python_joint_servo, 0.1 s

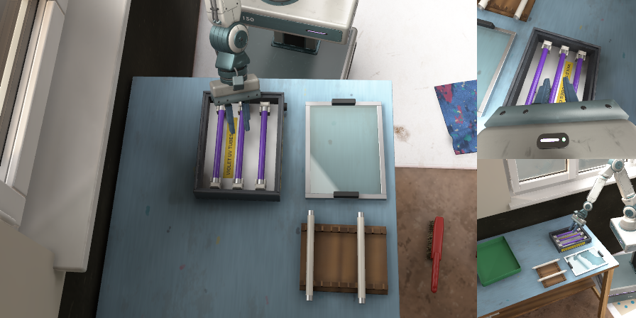R joints 46 23 49 132 19 -5 122, 551 29 95, 60 22 -77, 51 -85 16, 26. Torso joints 436. Camera 1110 309 1381, -34 -18 -92, -28 95 -9
arm.servo_j([0.801, 0.404, 0.854, 2.307, 0.330, -0.090, 2.121])
arm.gripper.move(0.026)
torso.move(0.436)

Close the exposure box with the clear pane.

arm.servo_j([0.935, 0.441, 1.031, 2.326, 0.254, -0.015, 2.072])
